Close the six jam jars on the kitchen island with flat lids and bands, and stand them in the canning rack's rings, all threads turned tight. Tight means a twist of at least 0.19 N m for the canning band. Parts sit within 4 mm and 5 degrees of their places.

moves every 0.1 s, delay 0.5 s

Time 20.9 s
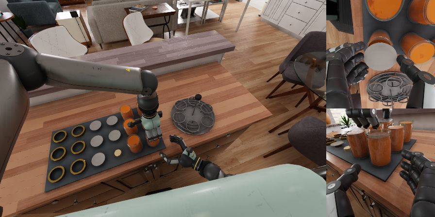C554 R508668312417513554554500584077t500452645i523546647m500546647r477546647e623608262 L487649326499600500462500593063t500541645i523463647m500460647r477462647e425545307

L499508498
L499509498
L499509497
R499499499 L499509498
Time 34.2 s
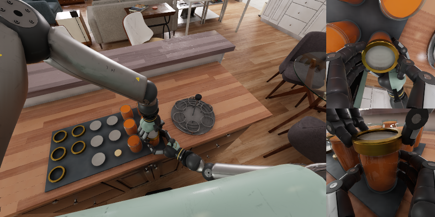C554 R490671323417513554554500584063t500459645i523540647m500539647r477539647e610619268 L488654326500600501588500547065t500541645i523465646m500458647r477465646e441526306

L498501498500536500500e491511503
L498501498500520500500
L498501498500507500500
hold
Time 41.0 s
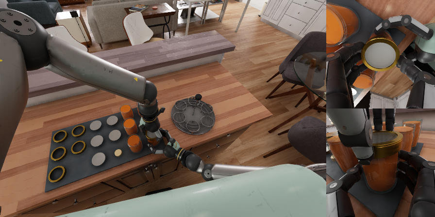C554 R490671324418513556557500583063t500458645i523539646m500539646r477539646e610619267 L487655325500600500575500433065t500541645i523462647m500458647r477469646e437531307

R498499498500500500500t500493500i500506500m500506500r500507500 L500498500500498500500t500507500i500494500m500493500r500490500
R499496498t500495500i500506500m500507500r500507500 L497490498t500508500i500493500r500485500
R499493499501499500500i500504500m500504500r500505500 L491481496501498500500t500505500m500496500r500486500
R499492499i500501500r500501500 L479479491501492500500t500501500m500501500r500493500
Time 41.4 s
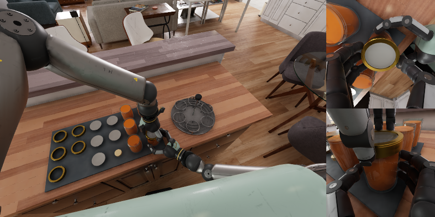C554 R490671324418514556557500582067t500457645i523542646m500541646r477541646e610619267 L488655325500600500575500434069t500543645i523460647m500456647r477467646e437531307

R498492499500499500500 L467483486500482500500
R498492500 L458490484500467500500m500503500r500501500
R499492500500499499500 L456496483500456500500
R499492500 L458499483500450500500
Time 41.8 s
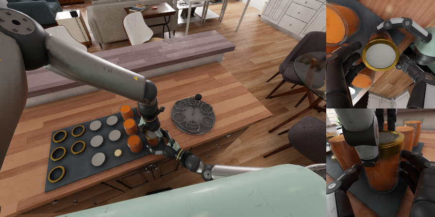C554 R490670323418514556557501582076t500452645i523546647m500546647r477546646e610619266 L487654325500600500576500435079t500548645i523455647m500451647r477459647e436530306

R499493500500499500500 L461500484500449500500e459505485
R500495499 L463500484500449500500e458513483
L462499485500449501500e453517479
L462502485500449500500
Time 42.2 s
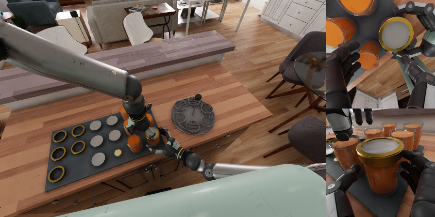C554 R489667323418514555555500583078t500452645i523547647m500548647r477548646e611618267 L475647320500600501591500460080t500549645i523453647m500452647r477452647e422525302

L463505485500449500500e461523475
L464510485500449501500e464525475
L464514486500449501500e468521474
L464520486500448500500e472520473
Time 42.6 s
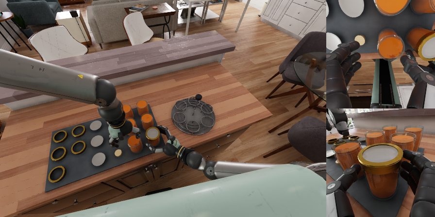C554 R490665323417514554554500584078t500452645i523547647m500548647r477548646e613616268 L458647313500600501594499534078t500549645i523453647m500453647r477453647e402529295

L466525486500451500500e473529471
L467530485500461500500e475532471
L469532486500474500500
L477528490500486501500
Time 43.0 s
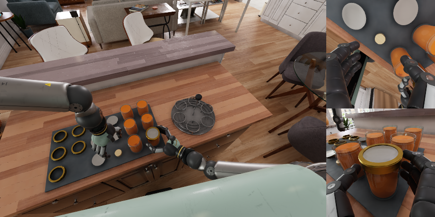C554 R490665323417514554554500584078t500452645i523547647m500548647r477548646e614616269 L442649307500600501543499590078t500549645i523453647m500453647r477453647e384538284

L488520495
L496510498
hold
hold
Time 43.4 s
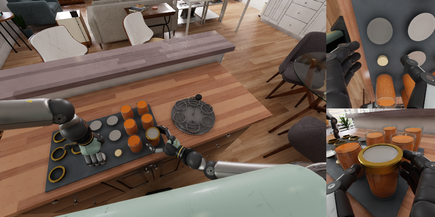C554 R490665324417514554554500584078t500452645i523547647m500548647r477548646e614616268 L427660301500600500474500597078t500549645i523453647m500453647r477453647e372550271

hold
hold
hold
L502499499
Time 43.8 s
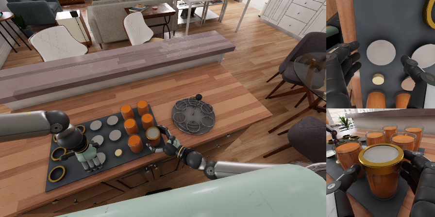C554 R490665324417514554554500584078t500452645i523547647m500548647r477548646e614616269 L420670298499600500462500593078t500549645i523453647m500453647r477453647e370555266

hold
hold
L501500499
hold
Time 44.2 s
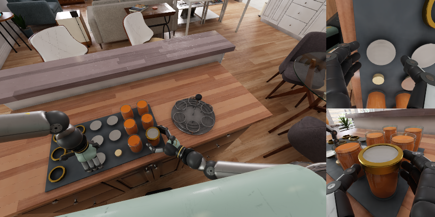C554 R490665324417514554554500584078t500452645i523547647m500548647r477548646e614616269 L420670298499600500462500593078t500549645i523453647m500453647r477453647e370555266

hold
L500505500t500497500i500502500m500503500r500503500
L500511501t500498500i500500499m500501500r500501500
L501512501t500498500i500501500m500501500r500502500
L501510501i500502500m500502500r500502500e500510500
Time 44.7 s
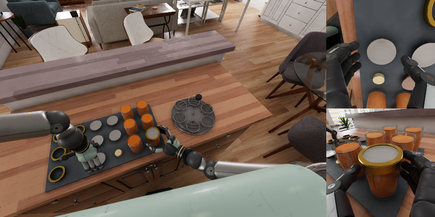C554 R490665324417514554554500584078t500452645i523547647m500548647r477548646e614616269 L420670298499600500463500593078t500549645i523453647m500453647r477453647e370555266

L501506499i500501500m500501500r500501500e500508499
Lt500498500i500502500m500502500r500502500
Lr500501500
Lr500502500
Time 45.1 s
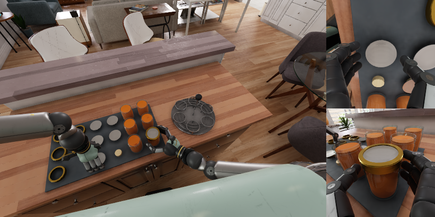C554 R490665324417514554554500584078t500452645i523547647m500548647r477548646e614616269 L420673299499600500463500593075t500547645i523454647m500454647r477454647e370556267

Rt500502500i500498500m500498500r500498500 Lt500500499i500501500m500501500
Rt500505500i500495500m500495500r500494500 Lt500497500i500505500m500505500r500505500
Rt500509500i500491500m500491500r500491500 Lt500496500r500505500
Rt500511500i500489500m500489500r500489500 Lt500495500i500505500m500505500r500505500
Rt500509500i500501500m500494500r500499500 Lt500495500i500505500m500504500r500504500
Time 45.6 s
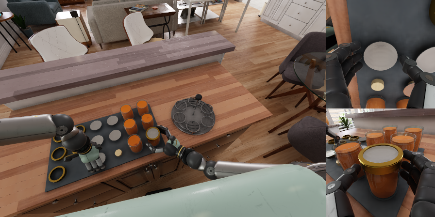C554 R490665324417514554554500584078t500452645i523547647m500548647r477548646e614616269 L420675299499600500463500593072t500546645i523455647m500456647r477456647e371559267

Rt500504500i500498500m500498500r500498500 Lt500499500i500501500m500501500r500501500
Rt500516497i500493499m500493499r500493499 Lt500498500i500501500m500502500r500501500
Rt500526494i500484498m500486498r500485498
Rt500529493i500483498m500484498r500483498 L500498499t500497500i500501500m500503500r500501500
Rt500530492i500481497m500482497r500481497 L503490500
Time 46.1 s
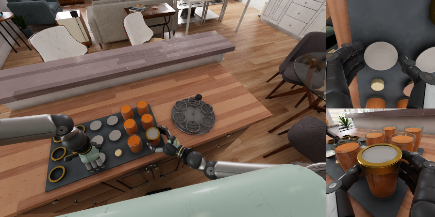C554 R490665324417514554554500584066t500457645i523542647m500541647r477541646e614616268 L420675299499600500463500593065t500543645i523460647m500460647r477461647e371559267

R501497499m500482497 L508480502
R502491501500501500500 L521472507r500501500
R505484505501503501500r500482498e505494504 L535467513
R513481515501507501500 L545465516m500504500r500501500
R521482524500512500500e503497500 L549465518500500500500i500501500e531482537
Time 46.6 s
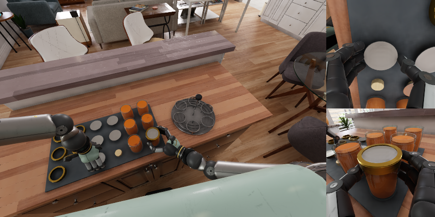C554 R490665324417514554554500584063t500460645i523541646m500541647r477540646e614616268 L420675299499600500462500593063t500542645i523462647m500460647r477462647e371559267

R528484533500517500500 L551465518e535481537
R532488538501522500500 L549470517e537485534
R533489542501528501500 L547480516e538491531
R532491543500532501500 L542492514e538497527
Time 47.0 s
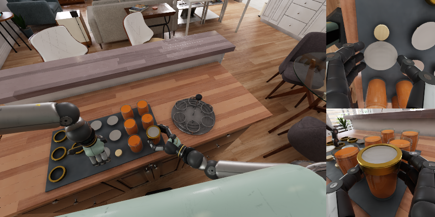C554 R491661326419514556557500582063t500460645i523541646m500540646r477540646e615615269 L431662303499600500462499593063t500541645i523462647m500460647r477463647e374555273

R531493545500534500500 L532500511
R530496545500534500500 L521504507
R529497545500533500500 L510503503
R527496545500531500500
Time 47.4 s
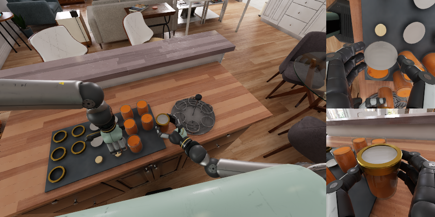C554 R504655341438514577578500563063t500460645i523541646m500540646r477540646e615615267 L452648312499600500463500593063t500541645i523463647m500461647r477463647e388547289

R523498542500525500500
R517499536500517500500e461507521
R511500527500510500500e475501519
R506500518500505500500e485499514
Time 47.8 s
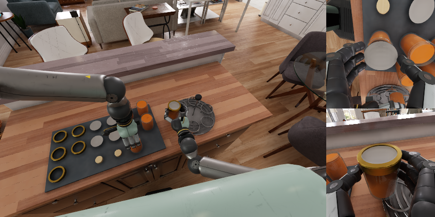C554 R518654362482514597598501518063t500460645i523541646m500540646r477540647e600626263 L465649316499600500463500593063t500541645i523463647m500461647r477463647e401547298

R502500508
R501498501
hold
hold
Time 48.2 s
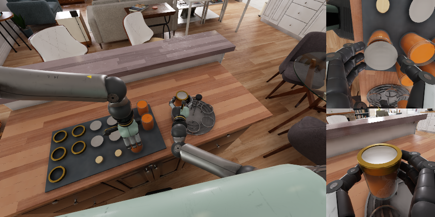C554 R529654380514514598599500486063t500460645i523541646m500540646r477540647e581633268 L466649317500600500463500593063t500541645i523463647m500461647r477463647e403547298

hold
hold
hold
L499499499
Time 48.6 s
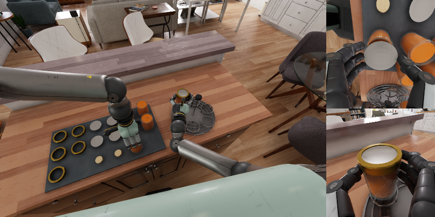C554 R530655384517514598599500483063t500460645i523541646m500540646r477540647e577633271 L465649316499600500463500593063t500541645i523463647m500461647r477463647e402547298

hold
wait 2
R500502500 L501504498
R501506500 L501508498
R501509500 L501509498
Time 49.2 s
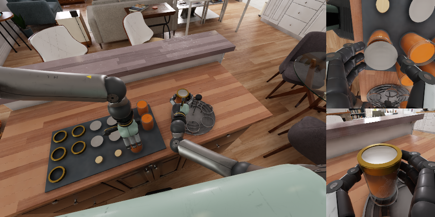C554 R530655384517514598599500483063t500460645i523541646m500540646r477540647e577633271 L465649317500600500463500593063t500541645i523463647m500461647r477463647e402547298

R501511499 L501509498
R500512498 L501509498
R499512498 L501508498
R500512498 L500504498
R500510499
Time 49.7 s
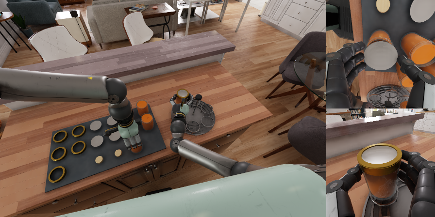C554 R530656384516514598599500483063t500460645i523541646m500540646r477540647e577633271 L465650317500600500463500593063t500541645i523463647m500461647r477463647e403549298

R500505499
hold
hold
R500499499t500516497i500491499m500491499r500491499 L500500499500499500500t500498500m500502500
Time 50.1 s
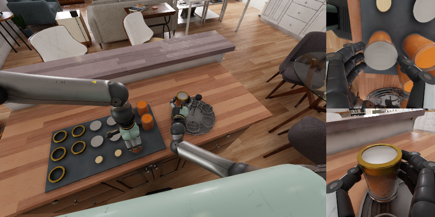C554 R530662384517514598599500483063t500460645i523541646m500540646r477540647e575633270 L466655316499600500463500593063t500541645i523463647m500461647r477463647e403551299

Rt500499500i500500501m500499500r500499500 Lt500499500m500500501
Ri500501500m500501500r500501500 L500499498500498500500t500501500i500499500m500499500r500499500
hold
R500498498500499500500t500501500i500501500m500501500r500501500 L500500499500498500500t500502500i500498500m500499499r500498500
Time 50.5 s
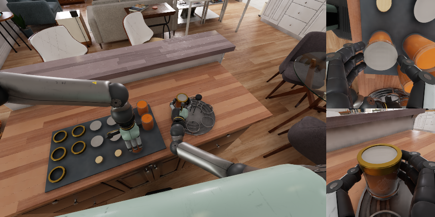C554 R530665384517514598599500483063t500460645i523541646m500540646r477540647e573634270 L466655316499600500463500593063t500541645i523463647m500461647r477463647e403552299

Rt500499500i500501500m500501500r500501500 Lt500502500i500498500m500499500r500498500
Rt500496500i500505500m500505500r500505500 L500499499500499500500t500506500i500494500m500495500r500494500
R500499497t500493500i500506500m500506500r500507500 L500497498500499500500t500509500i500490500m500492500r500489500
R498498488i500505500m500505500r500505500 L496490497t500509500i500490500m500492500r500489500
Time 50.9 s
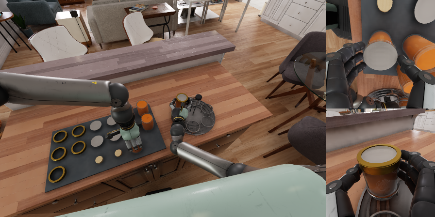C554 R530665384517514598599500483067t500457645i523542647m500542646r477541647e573634270 L466655316499600500460500592064t500542645i523463647m500459647r477463647e403552299

R495497476500498500500t500496500i500501500m500502500r500502500e508501491 L489482495500499500500t500506500
R490495461501493499500t500499500e521500484 L474481489500496500500
R485493450501487499500e534497478 L458485482500492500500
R478492444501477500500e550489479 L446492478500485500500i500499500
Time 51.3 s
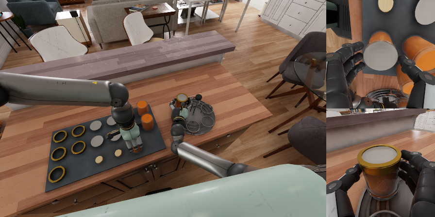C554 R530665384516514598599500484071t500455645i523544647m500544646r477544647e574634270 L466655316499600500459500591070t500545645i523459647m500457647r477460647e403552299

R473494443500469500500e560479487 L441499476500477500500
R470498444500467500500e557474495 L440506476500471500500
R469502444500466500500e547473501 L440512477500469500500
R468506446500467500500e535476506 L441516477500468501500
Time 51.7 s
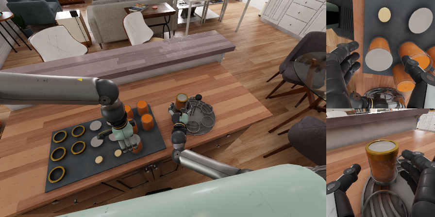C554 R527664371508514599600500491078t500451645i523547647m500547646r477547647e579634265 L458649313499600500455500589083t500551645i523451647m500450647r477451647e397548295

R466508447500468500500e525479509 L441517476500467501500
R466509448500470500500e516484512 L442518476500468501500
R467510448500471501500e510489513 L442518477500469500500
R468509451500474501500e503495512 L442518476500471500500
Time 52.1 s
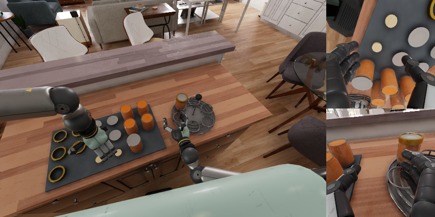C554 R514662348466514593594500534078t500451645i523547647m500547646r477547647e602626260 L432649303500600500426500567083t500552645i523451647m500450647r477451647e376548276

R471508457500479500500e498499510 L443518477500474501500
R478506467500486500500e495502506 L446518478500481501500
R486504477500493500500 L452518481500490500500
R493501488500497500500 L467517486500496500500
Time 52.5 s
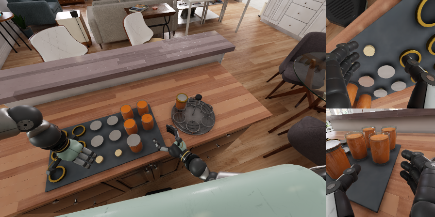C554 R499665324428514568569500572078t500451645i523547647m500547646r477547647e614618262 L406658293500600500403500523083t500552645i523451647m500450647r477451647e362552250

L482515491
L494507497
R502500501
hold
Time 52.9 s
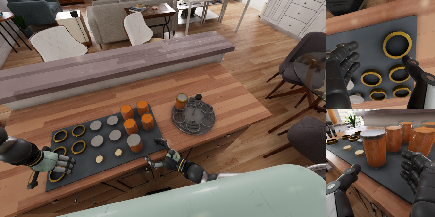C554 R488668307413514548548500588078t500451645i523547647m500547646r477547647e614617266 L382666283500600499401500490083t500552645i523451647m500450647r477451647e358555228

L501499499
L501500499t500498500i500501500m500501500r500502500
L501505501t500494500i500504500m500504500r500505500
L501511503t500491500i500508500m500508500r500509500
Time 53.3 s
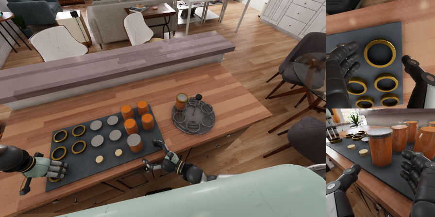C554 R487669305413514546547500588078t500451645i523547647m500547646r477547647e614617266 L375671280500600499401500488083t500552645i523451647m500450647r477451647e358556223

L501513502t500489500i500511500m500510500r500511500
L501511500t500491500i500512500m500511500r500512500
L501505499i500511500m500511500r500510500
Lt500498500i500501500m500503500r500502500
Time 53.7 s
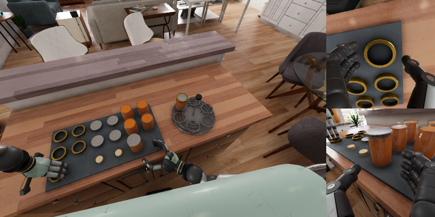C554 R487669305413514546547500588078t500451645i523547647m500547646r477547647e614618266 L375672280500600500401500488083t500551645i523451647m500451647r477451647e358556223

L501500499t500488498i500503499m500508499r500503499
R500500500 Lt500478496i500506498m500511498r500507498
R493502504 Lm500512498
R485504508 L502498499t500475495i500513498m500519497r500514498
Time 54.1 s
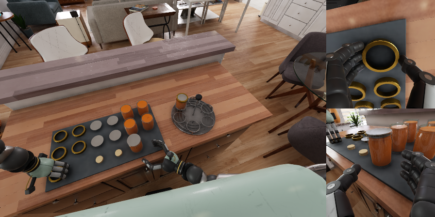C554 R487669305413514546547500588078t500451645i523547647m500547646r477547647e614617265 L374677281500600499401500488068t500543645i523462647m500458647r477463647e358557227

R480504510 L505490500
R478503511 L510480503
R477501513 L524476509500497500500
R478501512 L539477514500492501500
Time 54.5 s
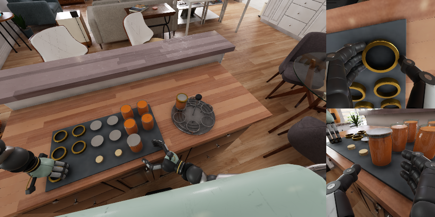C554 R486669305413514546547500588078t500451645i523547647m500547646r477547647e613618266 L374677281500600499401500488066t500542645i523464646m500458647r477464646e358557227

R480501511 L551477519500484501500
R484500510 L557477521500476500500
R492500505 L558478521500470500500
L559478520500467500500e514494553
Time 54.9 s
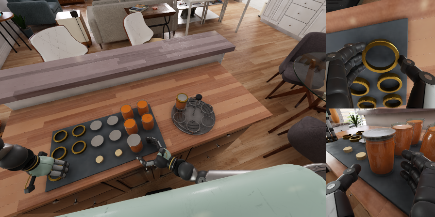C554 R477671310413514546547500588078t500451645i523547647m500547646r477547647e607622268 L378672282500600500401500487065t500542645i523465646m500459646r477465646e358557226

Re500499505 L559477520500466500500e520491557
L558477521500466500500e524492556
R501499500 L559479521500466499500e530491557
Re499501500 L560481521500467499500e538482558
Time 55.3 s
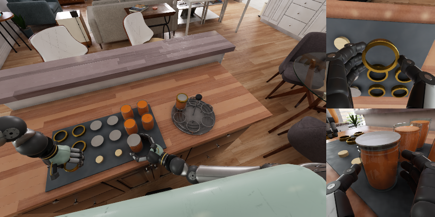C554 R468671315412514546547500588078t500451645i523547647m500547646r477547647e599626270 L399662291500600500408500460065t500542645i523465646m500459646r477465646e360556238

L560486521500469500500e545486556
L560491522500472500500e548495550
L558497520500480499500e548503542
L551502518500488499500e543507533
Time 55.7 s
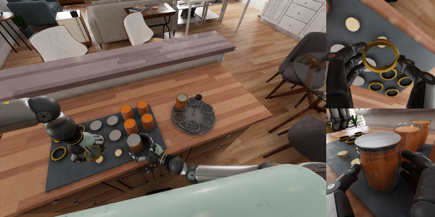C554 R468671315413514546547500588078t500451645i523547647m500547646r477547647e598626271 L425653301500600500439500420065t500542645i523465646m500459646r477465646e367553262

L538505512e533507523
L525504507
L512502503
L502501500501500500500
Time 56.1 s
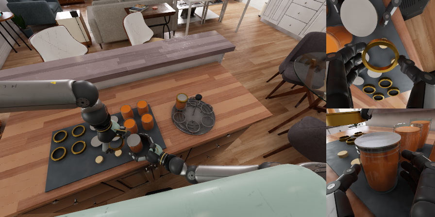C554 R468671314413514546547500588078t500451645i523547647m500547646r477547647e597626271 L450647311500600500479499402065t500542645i523465646m500459646r477465646e385548286

hold
L499499499
hold
hold
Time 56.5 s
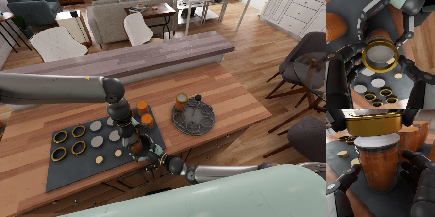C554 R467672314412514546547500588078t500451645i523547647m500547646r477547647e597626270 L465650316500600499486499401065t500542645i523465646m500459646r477465646e400551297

L500501498
L500502497
L500503497
L500503499
L500502499
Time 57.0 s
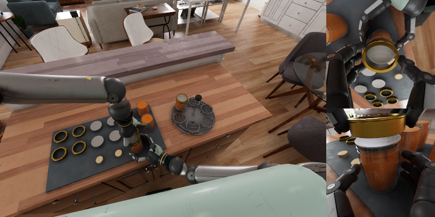C554 R468672314412514546547500588078t500451645i523547647m500547646r477547647e597626270 L465651317500600500486500401065t500542645i523465646m500459646r477465646e401552298

hold
hold
hold
L500500499
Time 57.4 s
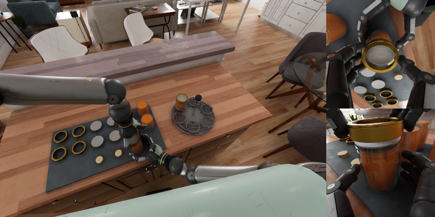C554 R468672314412514546547500588078t500451645i523547647m500547646r477547647e597626271 L465652316500600500486500401065t500542645i523465646m500459646r477465646e401552298

L500501499
L500503499
L500504499
hold
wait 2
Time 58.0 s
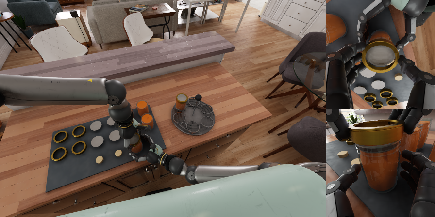C554 R468672314412514546547500588078t500451645i523547647m500547646r477547647e597626271 L465652316500600500486500401065t500542645i523465646m500459646r477465646e401553298

Rt500503500i500497500m500496500r500496500 L500501499t500471493i500514497m500521497r500515497
Rt500507500i500493500m500493500r500493500 L500503499500502500500t500470493m500522497
Rt500510500i500490500m500490500r500490500 L500503499500515500500r500516497
Rt500510500i500488500m500488500r500489500 L500501499500531500500i500514498
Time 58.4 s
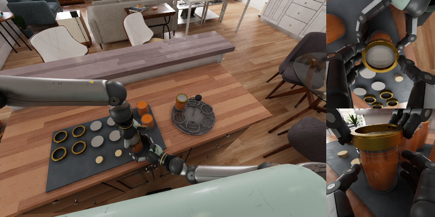C554 R468672314412514546547500588078t500451645i523547647m500547646r477547647e597626270 L465654316500600500486500401065t500542645i523465646m500459646r477465646e401554298

Rt500505500i500500499m500499500r500495500 L500501499500545500500r500515497e505490503
Rt500505500i500498500m500498500r500498500 L500501499500554500500
Rt500518497i500493499m500493499r500493499 L500501499500557500500
Rt500529494i500485498m500486498r500487498 L500501499500558500500e506488503
Rt500531493i500484498m500484498r500484498 L500501498500557500500
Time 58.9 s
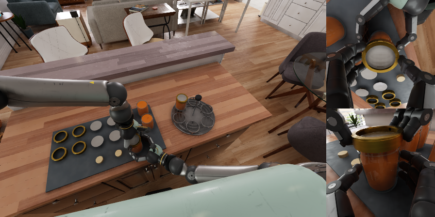C554 R468672314412514546547500588068t500456645i523542647m500542646r477542647e597626271 L465655316500600500476500403065t500542645i523466646m500459646r477466646e402554298

Rt500531492i500482497m500482497r500482497 L500501498499558500500
L500501498499558500500
L500501498500558500500e509487503
L500501498500558500500
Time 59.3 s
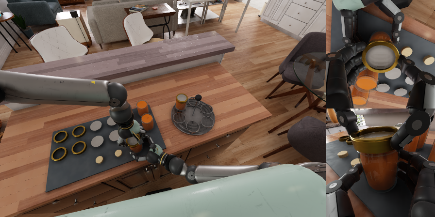C554 R468672314412514546547500588066t500457645i523541647m500541647r477540647e597626271 L465655317500600500416500446065t500542645i523466646m500459646r477466646e403550299

L500501498500557500500
L500501498500557500500e508488502
L500501498500558500500
L500501498500558500500e503497501
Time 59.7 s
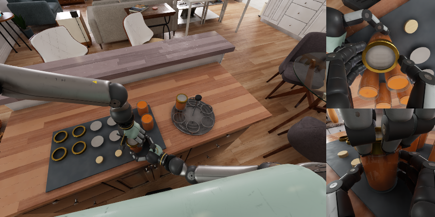C554 R467672314413514546547500588063t500459645i523540646m500540646r477540646e597626270 L465655316500600499404500529065t500542645i523466646m500459646r477466646e405545300

L499501498500558500500
L499501498500558500500e499502500
L499501498500559500500
L499501498500558500500e499502500
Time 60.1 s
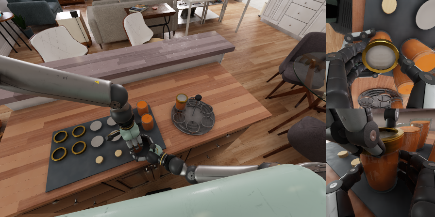C554 R467672314413514546547500588063t500459645i523540646m500540646r477540646e597626271 L465655317500600500460500592065t500542645i523466646m500459646r477466646e409539301

L499501499500557500500e499504500
L499501499499558500500
L499501499500558500500e499503500
L499501499500557500500
